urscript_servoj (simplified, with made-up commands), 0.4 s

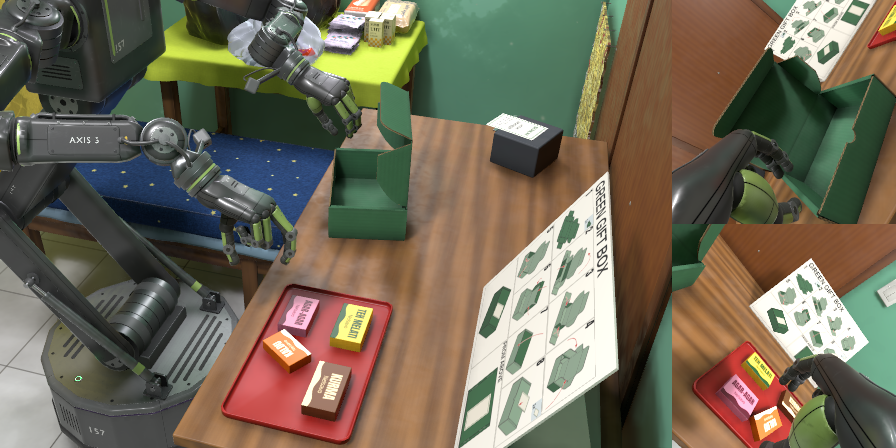R joints 68 79 -75 107 51 -45 31, 524 -415 936, 21 -17 -96, 97 16 18, 67, tips 15 6 124, 23 88 125, 6 88 125, -10 40 66, -21 39 60. L joints 62 30 -77 115 12 -82 57, 524 52 921, 38 14 -91, -89 34 -32, 30, tips 15 -25 124, 24 -70 125, 6 -70 125, -10 -40 66, -21 -39 59. Torso joints 407. Base. Camera 872 -1246 1615, -22 79 -57, 96 28 2
right: servoj([1.1806, 1.3838, -1.3117, 1.8658, 0.8882, -0.7829, 0.5372])
right: rq_move(76)
right: set_thumb([0.015, 0.006, 0.124])
right: set_index([0.023, 0.088, 0.125])
right: set_middle([0.006, 0.088, 0.125])
right: set_ring([-0.010, 0.040, 0.066])
right: set_little([-0.021, 0.039, 0.060])
left: servoj([1.0885, 0.5209, -1.3468, 2.0054, 0.2178, -1.4225, 0.9940])
left: rq_move(175)
left: set_thumb([0.015, -0.025, 0.124])
left: set_index([0.024, -0.070, 0.125])
left: set_middle([0.006, -0.070, 0.125])
left: set_ring([-0.010, -0.040, 0.066])
left: set_little([-0.021, -0.039, 0.059])
set_torso([0.407])
set_base([0.000, 0.000, 0.0000])

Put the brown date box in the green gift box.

right: servoj([1.2510, 1.2791, -1.3132, 1.5092, 1.0471, -0.8842, 0.2466])
right: rq_move(75)
right: set_thumb([0.015, 0.005, 0.124])
right: set_little([-0.021, 0.039, 0.059])
left: servoj([0.9682, 0.7645, -1.3936, 2.2240, -0.1449, -1.5076, 1.2194])
left: rq_move(200)
left: set_thumb([0.015, -0.032, 0.123])
left: set_index([0.024, -0.065, 0.125])
left: set_middle([0.006, -0.066, 0.124])
left: set_ring([-0.010, -0.040, 0.064])
left: set_little([-0.021, -0.039, 0.058])
set_base([0.000, 0.000, -0.0003])
